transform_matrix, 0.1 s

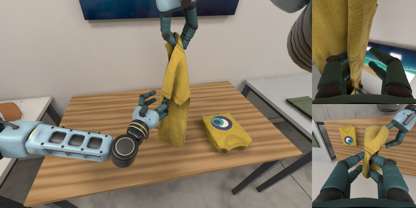R 520 -91 562, 10 -25 -96, -9 96 -26, 0, tips 18 -3 132, 19 11 132, -19 6 132, -19 -8 133. L 517 -33 366, 89 -45 3, 45 89 0, 22, tips 19 19 131, 19 -19 131, -19 -18 131, -19 19 131. Base. Head -3 42. Camera 138 -4 684, 74 -4 -67, -5 -100 0
right matrix: -0.991 -0.088 0.103 0.520 -0.112 0.961 -0.254 -0.091 -0.077 -0.263 -0.962 0.562; gripper: 0.000; thumb: 0.018 -0.003 0.132; index: 0.019 0.011 0.132; middle: -0.019 0.006 0.132; ring: -0.019 -0.008 0.133
left matrix: 0.030 0.454 0.890 0.517 -0.014 0.891 -0.454 -0.033 -0.999 0.001 0.033 0.366; gripper: 0.022; thumb: 0.019 0.019 0.131; index: 0.019 -0.019 0.131; middle: -0.019 -0.018 0.131; ring: -0.019 0.019 0.131
base: 0.000 0.000 0.000
head: -0.054 0.733

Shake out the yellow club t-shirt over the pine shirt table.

right matrix: -0.991 -0.087 0.104 0.520 -0.111 0.961 -0.254 -0.091 -0.077 -0.264 -0.962 0.562; thumb: 0.019 0.025 0.112; index: 0.019 -0.030 0.101; middle: -0.019 -0.032 0.101; ring: -0.019 0.032 0.101
left matrix: 0.031 0.455 0.890 0.511 -0.015 0.891 -0.454 -0.029 -0.999 0.001 0.034 0.367; index: 0.019 -0.020 0.131; middle: -0.019 -0.019 0.131
